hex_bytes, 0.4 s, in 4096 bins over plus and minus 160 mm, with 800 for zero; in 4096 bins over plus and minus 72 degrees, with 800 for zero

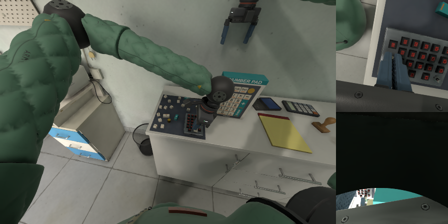R 327 140 639, 0 100 0, 99 0 11, 110. L 124 411 321, -21 98 4, 20 1 98, 4. Camera 463, 0 70 71, 100 0 0

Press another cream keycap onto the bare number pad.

7EE7E37E88008007FF000B047F38437F27FE85FCDF
